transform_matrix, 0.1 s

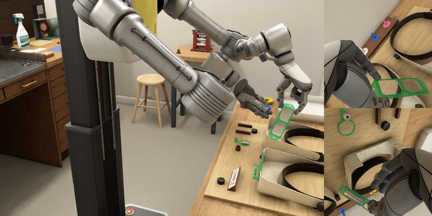R 544 42 1013, 86 -42 -29, 15 75 -65, 21, tips 16 34 133, 25 70 135, 6 72 135, -11 44 71. L 615 44 1039, -13 7 -99, -94 31 14, 20, tips 14 -25 134, 16 -75 135, 7 -48 68, -12 -47 60. Base. Camera 571 -1009 1466, -33 85 -40, 93 36 0
right matrix: -0.484 0.147 0.863 0.544 -0.514 0.750 -0.416 0.042 -0.708 -0.645 -0.288 1.013; gripper: 0.021; thumb: 0.016 0.034 0.133; index: 0.025 0.070 0.135; middle: 0.006 0.072 0.135; ring: -0.011 0.044 0.071
left matrix: -0.319 -0.939 -0.126 0.615 -0.947 0.313 0.066 0.044 -0.023 0.141 -0.990 1.039; gripper: 0.020; thumb: 0.014 -0.025 0.134; index: 0.016 -0.075 0.135; middle: 0.007 -0.048 0.068; ring: -0.012 -0.047 0.060
base: 0.000 0.000 0.000

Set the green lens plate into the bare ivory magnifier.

right matrix: -0.484 0.146 0.863 0.544 -0.513 0.751 -0.415 0.042 -0.709 -0.644 -0.288 1.014; gripper: 0.025; thumb: 0.015 0.030 0.134; index: 0.026 0.071 0.135; ring: -0.010 0.044 0.072
left matrix: -0.319 -0.940 -0.125 0.614 -0.948 0.313 0.063 0.044 -0.021 0.138 -0.990 1.039; gripper: 0.005; thumb: 0.015 -0.047 0.128; index: 0.020 -0.055 0.129
